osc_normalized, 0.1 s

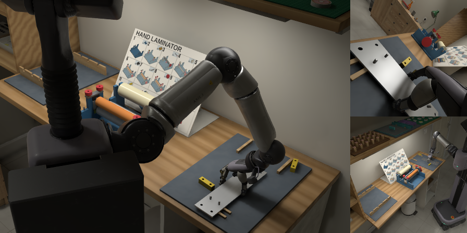R 165 -475 883, -2 3 -100, 87 50 0, 63, tips 13 4 105, 19 81 107, 5 79 105, -8 34 48. Base. Camera -731 27 1779, 80 -27 -54, -31 -95 2

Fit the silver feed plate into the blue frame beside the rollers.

[0.010, 0.009, 0.086, 0.003, 0.001, 0.014, -0.20, 0.000, 0.000, 0.000, 0.000, 0.000, 0.000, 0.000, 0.000, 0.000, 0.000, 0.000, 0.000, 0.000, 0.000, 0.000]
